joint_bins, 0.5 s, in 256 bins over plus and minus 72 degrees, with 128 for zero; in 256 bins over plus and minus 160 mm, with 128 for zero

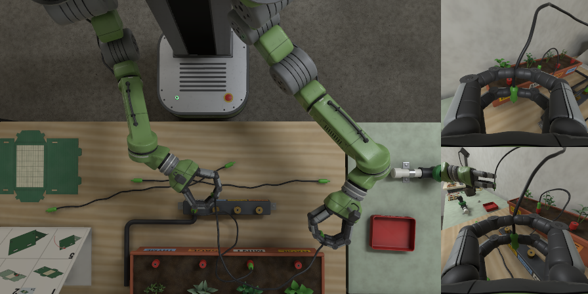R joints -17 -24 49 85 70 -54 54, 546 98 186, 59 80 -15, 80 -59 -2, 0, tips 18 -8 130, 18 6 130, -18 11 128, -18 -12 129. L joints 40 -3 69 37 97 -86 46, 653 376 219, 86 -47 -22, -47 -88 6, 0, tips 18 7 130, 18 -7 130, -18 -12 129, -18 11 128. Torso joints 680. Base. Camera 420 132 1183, -2 -2 -100, 0 100 -2

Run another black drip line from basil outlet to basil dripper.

116 158 100 108 151 162 89 0 128 128 128 128 128 128 128 128 128 128 128 128 109 146 101 124 134 173 90 0 128 128 128 128 128 128 128 128 128 128 128 128 128 128 128 128
